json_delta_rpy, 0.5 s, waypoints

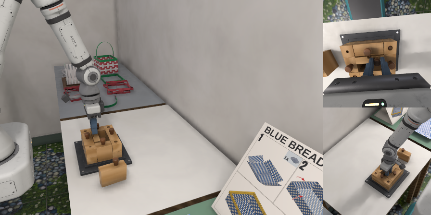R 395 81 102, 0 0 -100, 6 100 0, 19. Camera 235 -789 579, 43 81 -41, 89 -46 2

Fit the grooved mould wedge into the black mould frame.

{"arm": {"position": {"x": -0.2, "y": -0.2, "z": -4.9}, "rotation": {"roll": 0.2, "pitch": -0.1, "yaw": 0.0}, "grip": 0.00}}
